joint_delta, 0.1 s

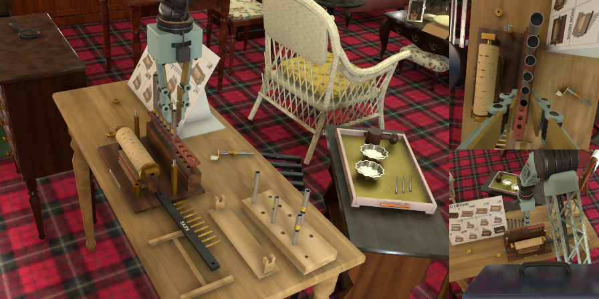R joints -2 39 105 0 37 -87, 786 26 973, 0 0 -100, 100 -2 0, 26. Torso joints 154. Camera 295 -1013 1648, 44 69 -57, 86 -50 7

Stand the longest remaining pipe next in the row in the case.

R500493498500509500500
